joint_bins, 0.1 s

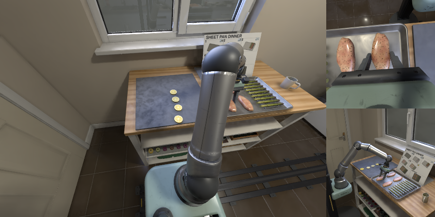R joints 10 35 -37 88 1 82 134, 394 -325 32, -45 -1 -89, -1 100 0, 54. Torso joints 352. Base. Head -8 51. Camera 8 139 518, 63 -9 -77, -15 -99 0

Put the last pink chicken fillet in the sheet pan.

128 129 128 129 128 127 128 117 128 128 128 128 128 128
